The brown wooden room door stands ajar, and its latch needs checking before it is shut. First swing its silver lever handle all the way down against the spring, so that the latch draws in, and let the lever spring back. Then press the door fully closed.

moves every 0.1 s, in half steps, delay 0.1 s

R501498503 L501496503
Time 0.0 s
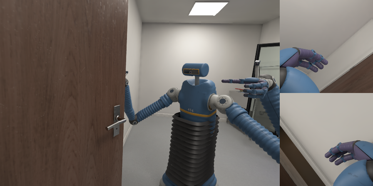C508 R445508518507491401404473496116t515473639i523611642m506611642r489611637e491629622 L597505390400505498498488599116t515527639i523389642m506389642r489389637e708607407

L493500503496502500500
L481506504489504498500
L463518502481506497500
L445526500471510498500
L433534500466512497500
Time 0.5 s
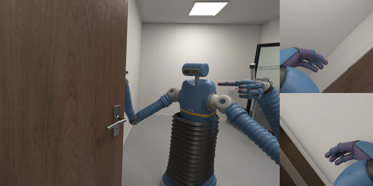C508 R445508518506491401404473496116t515473639i523611642m506611642r489611637e491629622 L589509390400507502503502600116t515527639i523389642m506389642r489389637e707611409

L431534500466512497500
L432534502464514496500
L432534502463514498500e492518509
L432532502463512498500e492512505
L431534500466512497500
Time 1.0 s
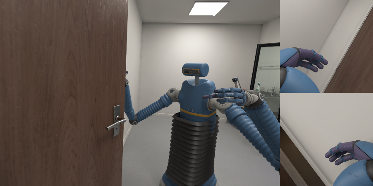C508 R445508518506491401404473496116t515473639i523611642m506611642r489611637e491629622 L570520390402513511515534593116t515527639i523389642m506389642r489388637e704615411

L431534500466512497500
L431534500464512496500
L432532502464514496500
L432532502464514496500
L430532502463514498500
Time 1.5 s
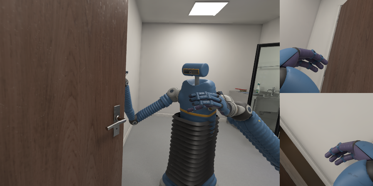C508 R445508518506491401404473496116t515473639i523611642m506611642r489611637e491628622 L551531390404522517527561574116t515527639i523389642m506389642r489388637e702611408

L430532502464512496500
L431532500466512497500
L432532502466514497500
L438528500467512496500
L448522502472510496500
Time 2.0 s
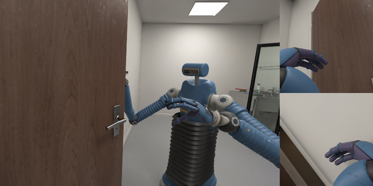C508 R445508518506491401404473496116t515473639i523611642m506611642r489611637e491628622 L532541390407532520537580547116t515527639i523389642m506389642r489388637e699596400

L453520503475508498500
L458518502479508499500
L465514503482506498500
L470510502483506496500
L470512502483506496500
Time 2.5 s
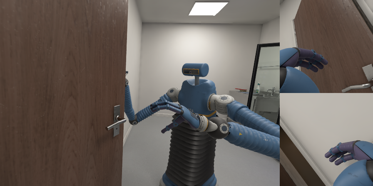C508 R445508518506491401404473496116t515473639i523611642m506611642r489611637e491629622 L521547390409537519542587528116t515527639i523389642m506389642r489388637e697576394

L467512500482506498500
L458520502478506498500e461436487
L452522505474508495500e450452489
L456520505479508496500
L468512505483506496500
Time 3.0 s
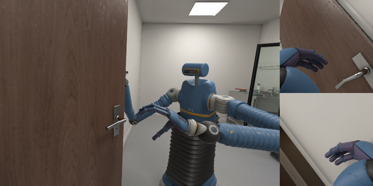C508 R445508518507491401404473496116t515473639i523611642m506611642r489611637e491628622 L510553389411543517545589508116t515527639i523389642m506389642r489388637e688560391

L484506502489504498500
L493498503
hold
L501496503
hold
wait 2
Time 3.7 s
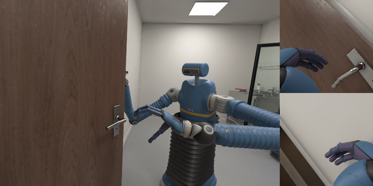C508 R445508518506491401404473496116t515473639i523611642m506611642r489611637e491628622 L508555389412545517546589503116t515527639i523389642m506389642r489388637e686557391

L501492506
hold
R501496503 L502494504
hold
hold
L484496502496502500500
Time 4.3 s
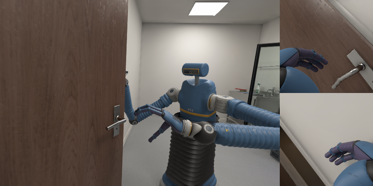C508 R445508518507491401404473496116t515473639i523611642m506611642r489611637e491628622 L508554390412545517546589503116t515527639i523389642m506389642r489388637e686557391

L464496501491504499500
L436496499485506497500
L416500498479506499500
L408504498475508498500
L416512498473508497500
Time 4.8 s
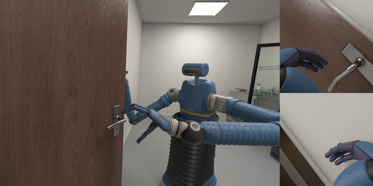C508 R445508518506491401404473496116t515473639i523611642m506611642r489611637e491628622 L490556388414548515547587487116t515527639i523389642m506389642r489388637e667548390

L437524498482506498500
L458542499
L483548501505500496500
R503496499 L498544506515498491500
L510532511523498486500
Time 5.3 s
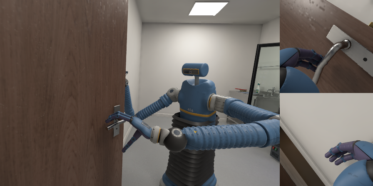C508 R445508518506491401404473496116t515473639i523611642m506611642r489611637e491628622 L480567388416552516550585483116t515527639i523389642m506389642r489388637e656549391

R503496502 L511526516528500482500
L512522518532500480500e493462503
R501498503 L513520520533500478500i500503501e493462503
L514518523533500478500e491464503
L515518524533500478500i500504501
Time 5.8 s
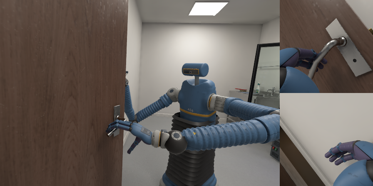C508 R445508518506491401404473496116t515473639i523611642m506611642r489611637e491629622 L484574394426559533565576508116t515527639i523386641m506389642r489388637e656541391

L517512525532500480500i500505502
L518512528530500479500i500506502
L516510527526500481500i501507502
L512506522521502485500i501508502
L509504515512502493500i501509503
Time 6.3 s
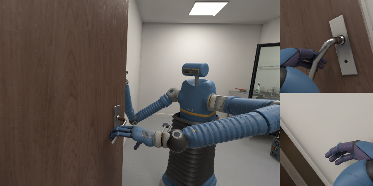C508 R445508518506491401404473496116t515473639i523611642m506611642r489611637e491628622 L488576400436559549576559527116t515527639i523383640m506389642r489387637e656530393

Li501512504
R502496501 L503506509498500499500i501513504
Li501515505r500503501
Li500516505
L500506507496502502500i500517505
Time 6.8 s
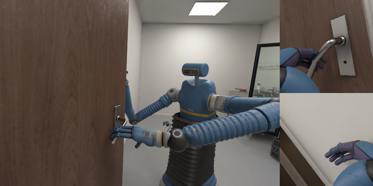C508 R445508518506491401404473496116t515473639i523611642m506611642r489611637e491628622 L488576400437559550576558528116t515527639i523383640m506389642r490387637e657529393

L494502501486502507500i500518505r500503501
L491500492475502513500i500518505r500503500
L487492487469502518500r500501500
L486484481465500520500r500499500
L485476479464500522500r500498500
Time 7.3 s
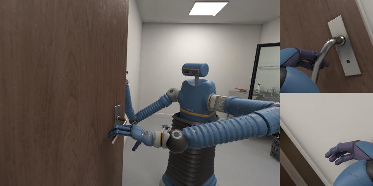C508 R445508518506491401404473496116t515473639i523611642m506611642r489611637e491628622 L485574396430560539569571515116t515527639i523398645m506389642r490390638e656536392

L487472480464500522500i501503500
L489470481464500522500i501500500
L490464482464500522500i501497499
L494454491466500523500i500496499
L502446501468500520500i500496499
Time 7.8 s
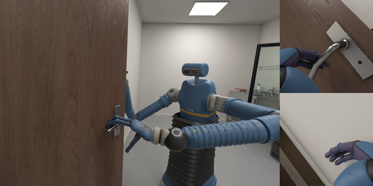C508 R445508518506491401404473496116t515473639i523611642m506611642r489611637e491628622 L481566390419555520554583490116t515527639i524396644m506389642r490388638e656545391

L514444519481500511500i499495499e508498498
L524444537496500502500i499495499e522474500
L529452547503498495500
L528452549503498495500i500498499
L526464552504500493500
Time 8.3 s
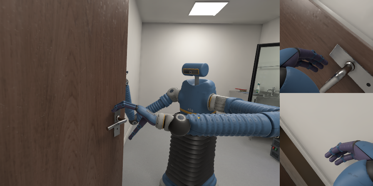C508 R445508518506491401404473496116t515473639i523611642m506611642r489611637e491628622 L487553398418555516553584485116t515527639i523390642m506389642r490388638e664539391

L526466552506500494500
L521472545503498495500
L515480536502500497500
L500488526
L486494517501500498500
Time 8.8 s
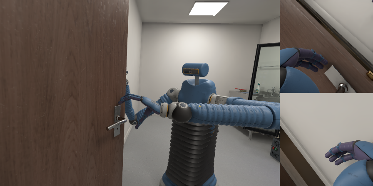C508 R445508518507491401404473496116t515473639i523611642m506611642r489611637e491628622 L490547409420557517556582488116t515527639i523389642m506389642r490388638e667535391

L474498519
L465498525500498500500
L457498529500496500500
L451498532500496500500i500499500
L443496537498496499500
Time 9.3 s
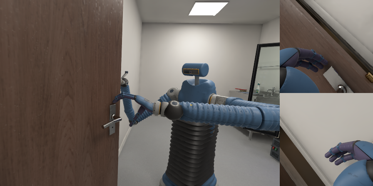C508 R445508518506491401404473496116t515473639i523611642m506611642r489611637e491628622 L481547415420557516556582489116t515527639i523390642m506389642r490388638e658539392

L436496540498496499500i500498500
L425496542500494500500i501498500
L420496543499494502500
L415498543499494502500
L412496541500494500500
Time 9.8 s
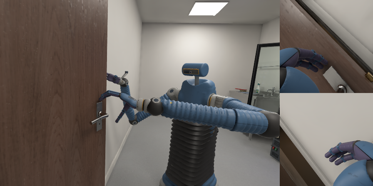C508 R445508518506491401404473496116t515473639i523611642m506611642r489611637e491628622 L460547425419557512557582492116t515527639i523388642m506389642r490388638e636546395

L414496537500494500500
L419496533499494502500i500501500
L423498527499494502500
L428496523499494502500
L434496522500494500500
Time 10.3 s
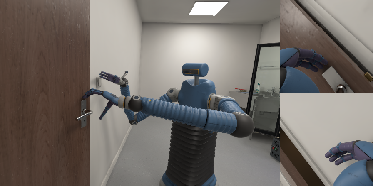C508 R445508519506491401404473496116t515473639i523611642m506611642r489611637e491628622 L437547433419558508557582494116t515527639i523389642m506389642r490388638e613550405

L439496518500494500500
L445494515
L449496512499496502500
L456494510
L460496507499496502500
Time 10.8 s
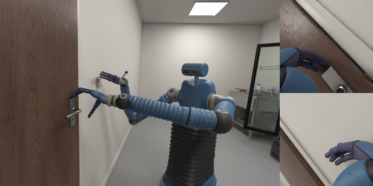C508 R445508519506491401404473496116t515473639i523611642m506611642r489611637e491628622 L422548437419558505558582496116t515527639i523389642m506389642r490388638e599551414

L462494507
L464498508500498500500
L458506506i500494499
L451512509500498496500i499489499m500495500
L459514509i499485498m499492500
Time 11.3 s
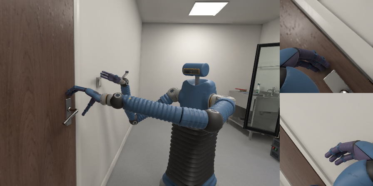C508 R446507518507491401404472496116t515473639i523611642m506611642r489611637e492628622 L414545437416554505554584497115t515527639i524400643m507394642r490388638e591553420

L472512510i498483497m499492500
L499500502501500498500t500498501i500486497m500496500r500503500
R506496499 L500500500i499486497
Li500486497r500502500
L497494505i499486496m499498500
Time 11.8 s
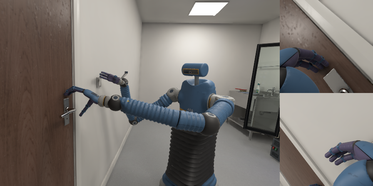C508 R445508519506491401404473496116t515473639i523611642m506611642r489611637e491628622 L413546437415552505552585496116t515525639i523395643m506391642r490391638e591557420

R504496500 Li499485496
L500496504t500502499i499482495m499496500r500497500
L515498503499498494500i500481495m499495500
L536500499498498492500i500481495
L568500498500498488500m500501500
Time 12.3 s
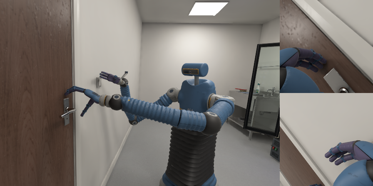C508 R445508519506491401404473496116t515473639i523611642m506611642r489611637e491628622 L416547437417555504555584496116t515527638i522377638m505386642r490388638e594555417

R506494499 L594498499500496488500i501508503
R507494497 L603496502501492491500i501513504m501503500
L602494508501490491500i500512503e570512457
L598492513500490493500e564506463
L590488515500490493500
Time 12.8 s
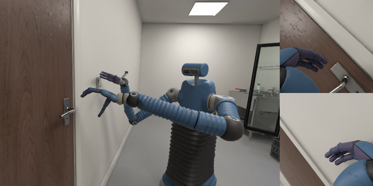C508 R445508518507491401404473496116t515473639i523611642m506611642r489611637e491629622 L442546438421561498561579501116t515527639i523389642m506389642r490388638e614557404

L569492511500492496500
L545492508499496497500
L522496502
hold
hold
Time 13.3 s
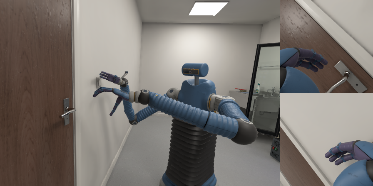C508 R445508518507491401404473496116t515473639i523611642m506611642r489611637e491628622 L452546440423563495563578503116t515527638i523389642m506389642r490388638e621558401

hold
hold
L503496499
L504496498
hold
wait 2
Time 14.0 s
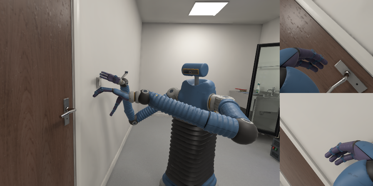C508 R445508519506491401404473496116t515473639i523611642m506611642r489611637e491628622 L452546440423563495563577503116t515527638i523389642m506389642r490388638e621557401

hold
hold
hold
hold
hold
